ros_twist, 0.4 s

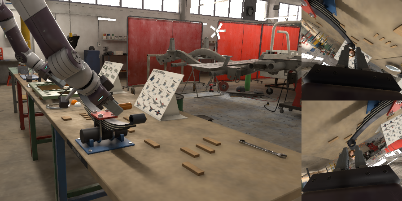R 486 -317 237, 72 27 -64, -1 92 38, 20. L 480 317 226, 71 -27 -65, -1 92 -39, 20. Base. Camera 162 -1037 425, 52 83 -20, 85 -53 2

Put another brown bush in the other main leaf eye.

right_twist: {linear: {x: 0.010, y: 0.000, z: -0.005}, angular: {x: 0.00, y: 0.01, z: 0.00}}
right_gripper: {position: 0.000}
left_twist: {linear: {x: 0.010, y: 0.000, z: -0.005}, angular: {x: 0.00, y: 0.01, z: 0.00}}
left_gripper: {position: 0.000}
cmd_vel: {linear: {x: -0.025, y: 0.009}, angular: {z: -0.002}}
